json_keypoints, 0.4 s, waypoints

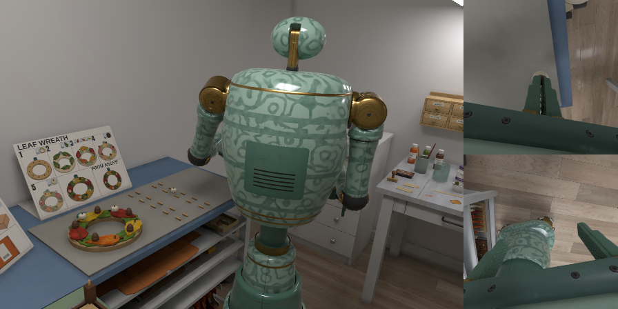R 362 -196 789, 0 0 -100, 0 -100 0, 110. L 444 280 881, 1 0 -100, 68 -73 1, 4. Base. Camera -1131 -106 1530, 92 22 -33, 25 -97 6
{"right": {"points": [362.0, -196.3, 908.7, 361.9, -131.2, 788.7, 361.9, -261.2, 788.6]}, "left": {"points": [443.0, 279.9, 1001.4, 452.1, 271.1, 881.5, 435.8, 288.5, 881.3]}, "base": [0.0, 0.0, 0.000]}

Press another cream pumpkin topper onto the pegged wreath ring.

{"right": {"points": [361.8, -195.9, 908.9, 361.8, -130.9, 788.9, 361.8, -260.9, 788.9]}, "left": {"points": [373.3, 406.2, 1031.0, 380.7, 398.3, 911.0, 366.3, 413.7, 911.0]}, "base": [0.0, -0.1, 0.000]}
